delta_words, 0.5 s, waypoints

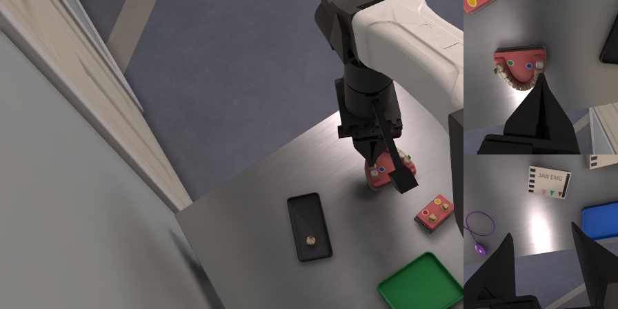R 539 542 551, 0 100 0, -87 0 -49, 75. L 58 623 310, -1 100 0, -100 -1 -3, 0. Camera 669, -20 86 47, 97 23 0

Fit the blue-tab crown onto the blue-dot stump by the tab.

R right 0 L down 3 tipaway 0
